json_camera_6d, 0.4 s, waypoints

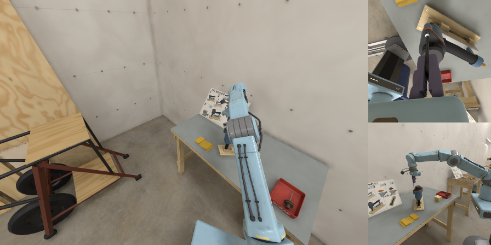R 299 -23 804, 0 78 62, 77 -40 49, 4. Camera 1582, 0 -78 -63
{"arm": {"position": [0.299, -0.023, 0.804], "rotation": [-0.634, -0.478, 0.608, 0.774, -0.396, 0.495], "gripper": 0.004}}

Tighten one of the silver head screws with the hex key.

{"arm": {"position": [0.299, -0.026, 0.809], "rotation": [-0.999, -0.024, 0.032, 0.040, -0.623, 0.782], "gripper": 0.000}}
